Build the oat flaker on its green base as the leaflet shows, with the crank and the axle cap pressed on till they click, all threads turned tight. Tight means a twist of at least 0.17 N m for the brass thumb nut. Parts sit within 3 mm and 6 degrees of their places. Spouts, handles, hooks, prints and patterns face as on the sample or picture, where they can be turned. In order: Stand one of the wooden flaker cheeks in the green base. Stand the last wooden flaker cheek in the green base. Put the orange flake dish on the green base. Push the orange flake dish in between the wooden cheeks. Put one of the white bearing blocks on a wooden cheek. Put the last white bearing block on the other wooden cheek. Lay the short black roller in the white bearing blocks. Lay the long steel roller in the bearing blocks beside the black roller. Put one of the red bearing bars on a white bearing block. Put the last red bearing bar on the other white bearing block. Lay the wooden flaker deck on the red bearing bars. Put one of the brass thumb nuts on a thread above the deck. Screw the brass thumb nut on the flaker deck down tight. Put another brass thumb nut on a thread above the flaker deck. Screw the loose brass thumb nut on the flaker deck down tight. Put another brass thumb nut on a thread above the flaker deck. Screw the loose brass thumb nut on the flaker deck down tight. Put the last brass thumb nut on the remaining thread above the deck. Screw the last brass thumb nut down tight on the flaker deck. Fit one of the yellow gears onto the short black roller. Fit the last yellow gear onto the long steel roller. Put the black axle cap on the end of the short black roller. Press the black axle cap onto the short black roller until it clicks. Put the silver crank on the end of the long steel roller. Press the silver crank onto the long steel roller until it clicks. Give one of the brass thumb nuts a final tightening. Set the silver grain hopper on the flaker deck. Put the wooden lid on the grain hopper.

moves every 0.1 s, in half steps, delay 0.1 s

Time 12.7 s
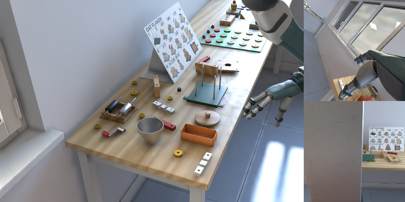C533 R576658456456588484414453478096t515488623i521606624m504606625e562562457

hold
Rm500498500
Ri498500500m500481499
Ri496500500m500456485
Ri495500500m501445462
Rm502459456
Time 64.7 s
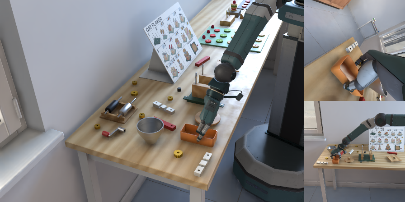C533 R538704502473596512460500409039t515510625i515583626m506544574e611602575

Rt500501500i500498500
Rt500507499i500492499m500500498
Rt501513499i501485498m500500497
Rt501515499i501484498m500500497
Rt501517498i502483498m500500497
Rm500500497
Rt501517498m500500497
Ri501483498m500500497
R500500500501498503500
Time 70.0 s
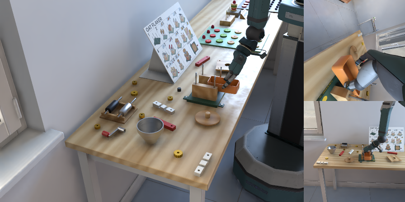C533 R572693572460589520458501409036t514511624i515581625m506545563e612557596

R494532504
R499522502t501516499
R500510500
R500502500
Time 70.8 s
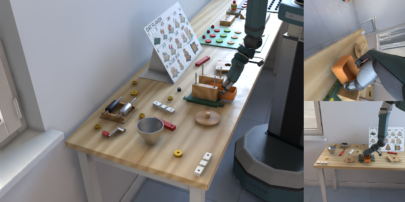C533 R570701572459589520457501409037t515510625i515580625m506545563e608564594

Rt500499500i500501500
Rt500497500i500503500
Rt500495500i500505500
Rt500494500i500508500m500499505
R500500500t500497500i500505500m500498507
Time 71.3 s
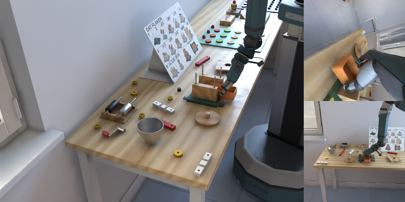C533 R570701573459589521457501409043t514506625i515585625m506545563e608565594

Rt501500500m500499507
Rm500500506
hold
Rm500500503
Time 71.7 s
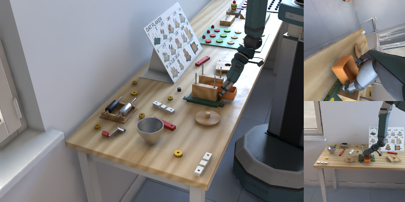C533 R570701573459589521457501409046t515505625i515588625m506543572e608565594

hold
hold
R521500491500496500500
R543500481500490500500
R554500475500486500500
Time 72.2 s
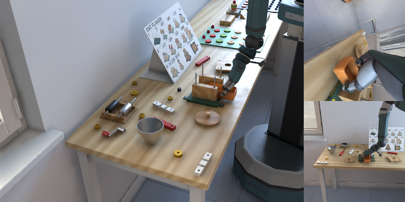C533 R573701571458589520460501409046t515505625i515588625m506543574e608565593

R557500474500486500500
R551500476500488500500
R541500480500490500500
R523500488
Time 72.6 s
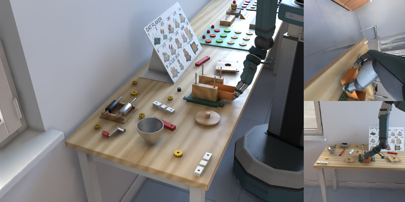C533 R585701566456589515469501405046t515505625i515588625m506543574e614564586

R509500495
hold
R501500498500500500500
hold
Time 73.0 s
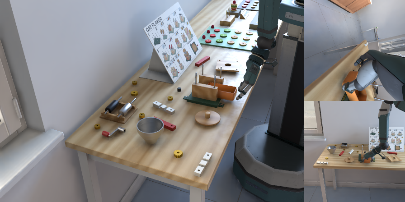C533 R586701565456589515470501405046t515505625i515588625m506543574e614564586

R500500500
Rt500511500i501489500
hold
Rt500510500i501489500
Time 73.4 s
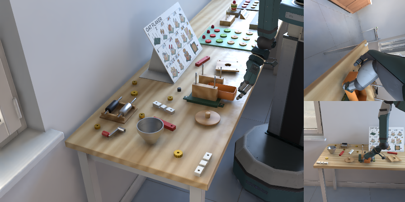C533 R586701565456589515470501405038t515510625i515583626m506543574e614564586

Rt500509500i500488500
Rt500509500i500490500
Rt500509500i500494500
Rt500501499i500496499
